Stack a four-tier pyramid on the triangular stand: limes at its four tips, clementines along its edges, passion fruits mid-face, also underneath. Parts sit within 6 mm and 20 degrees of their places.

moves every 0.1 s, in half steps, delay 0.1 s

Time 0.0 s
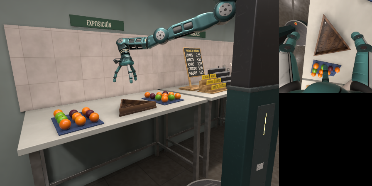C511 R480528500500600500464500593148t500416653i573542653m427542653e537464497

hold
B500500502
B500500507
B500500515
B500500523
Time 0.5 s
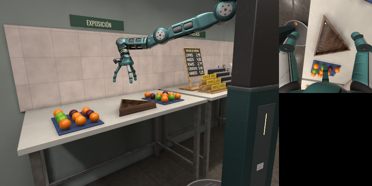C511 R480528499500600500463500593148t500416653i573542653m427542653e536464497

B500500530
R498500496 B500500536
B500500543
B500500549
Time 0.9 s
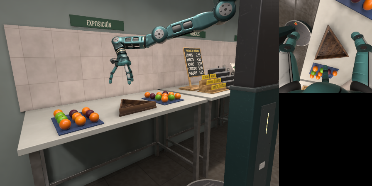C511 R476528484500600500454500589148t500416653i573542653m427542653e533464489

B500500555
B500500560
B500500565
R501500498 B500500569
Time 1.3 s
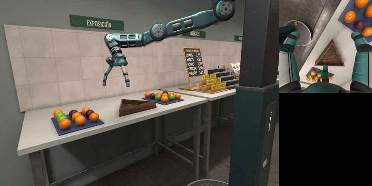C511 R473528458500600500439500580148t500416653i573542653m427542653e528463474

B500500573
B500500577
B500500580
B500500581
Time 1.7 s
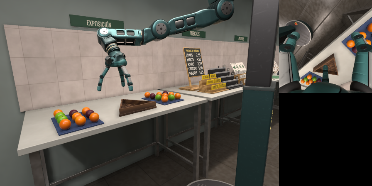C511 R476528424500600500423500564148t500416653i573542653m427542653e526464452

B500500582
B500500584
B500500584
B500500584
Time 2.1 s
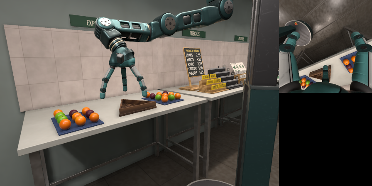C511 R488528388500600500410500543148t500416653i573542653m427542653e530464428

B500500581
B500500580
B500500578
B500500575
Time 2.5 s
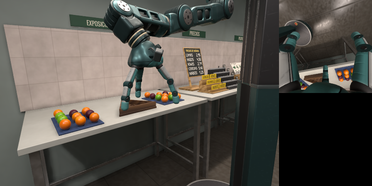C511 R508528357500600500402500519148t500416653i573542653m427542653e539464406

B500500570
B500500566
B500500561
B500500556
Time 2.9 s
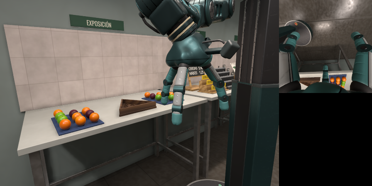C511 R531528335500600500400500498148t500416653i573542653m427542653e551464389

B500500550
B500500544
R499498501 B500500538
B500500531
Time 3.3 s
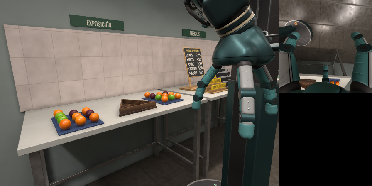C511 R550528323500600500401500483148t500416653i573542653m427542653e562464379

R498500501 B500500524
B500500517
R496500501 B500500510
B502500503
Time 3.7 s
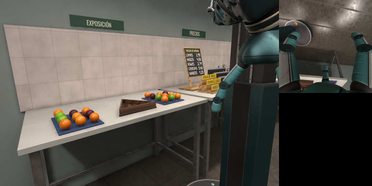C511 R558528318500600500403500477148t500416653i573542653m427542653e568464374

B508500500
B518500499
B529500499
B539500499
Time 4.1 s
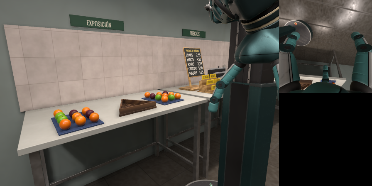C511 R554528317499600500403499476148t500416653i573542653m427542653e565463373

B548500500
B555500500
B560500500
B564500500
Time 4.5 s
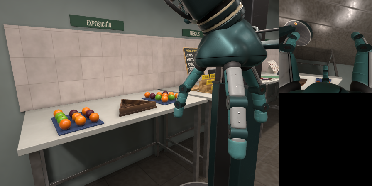C511 R532528312500600500403500476148t500416653i573542653m427542653e545463368

B566500500
B566500500
B565500500
B562500500
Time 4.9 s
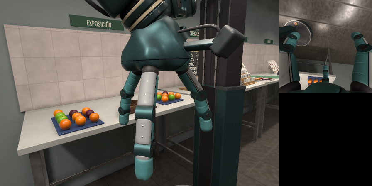C511 R504528305500600500403500476148t500416653i573542653m427542653e518463362

B557500500
R504498502 B550500500
B542500500
B532500500
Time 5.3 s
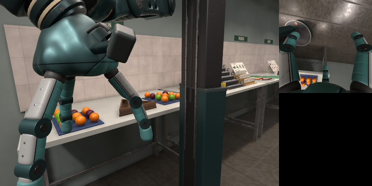C511 R480529300500600500403500476148t500416653i573542653m427542653e493464356

B522500500
B512500500
B504500498
B500500492
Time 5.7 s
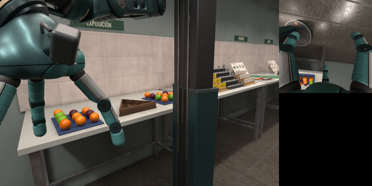C511 R472529298500600500403500476148t500416653i573542653m427542653e483464353

B499500482
B499500472
R494500502 B500500463
B501500456
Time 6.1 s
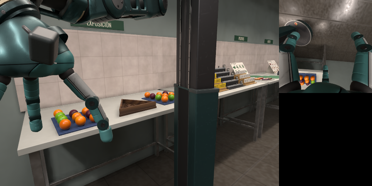C511 R465528302500600500402500482148t500416653i573542653m427542653e479464356

B500500448
R499500501 B500500441
B500500435
B500500431
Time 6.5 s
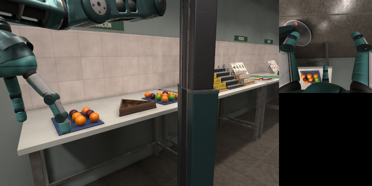C511 R443528316500600500400500499148t500416653i573542653m427542653e468464366

B500500426
B500500422
R499500502 B500500420
B500500419
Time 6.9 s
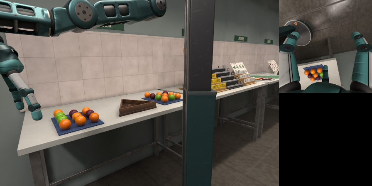C511 R419528340500600500402500522148t500416653i573542653m427542653e455464383

B500500420
B500500421
B500500423
B500500426
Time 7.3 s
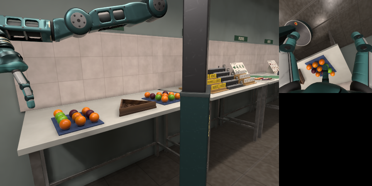C511 R400528372500600500411500545148t500416653i573542653m427542653e445464405

B500500430
B500500435
B500500441
B500500449
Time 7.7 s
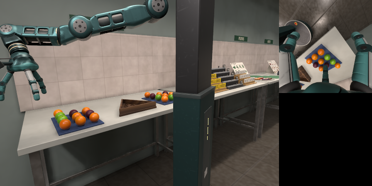C511 R390528402500600500422500562148t500416653i573542653m427542653e441464425

R500500498 B500500456
B500500465
B500500473
R500498498 B500500483
